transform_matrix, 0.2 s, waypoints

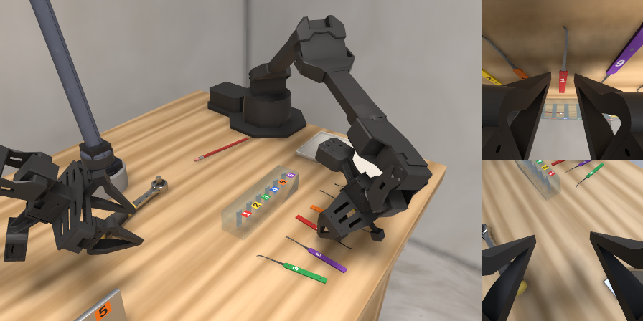R 245 -92 94, 30 65 -70, 88 -47 -5, 66. L 424 181 15, -56 5 -83, -10 -99 0, 28. Camera 670 -325 491, -56 64 -53, 75 66 0
right matrix: 0.364 0.881 0.303 0.245 0.599 -0.470 0.648 -0.092 0.713 -0.054 -0.699 0.094; gripper: 0.066
left matrix: 0.821 -0.102 -0.562 0.424 -0.086 -0.995 0.054 0.181 -0.565 0.004 -0.825 0.015; gripper: 0.028

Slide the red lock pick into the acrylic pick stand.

right matrix: 0.365 0.880 0.304 0.245 0.599 -0.472 0.647 -0.091 0.713 -0.054 -0.699 0.094
left matrix: 0.820 -0.102 -0.563 0.424 -0.084 -0.995 0.058 0.183 -0.566 0.000 -0.824 0.015; gripper: 0.013
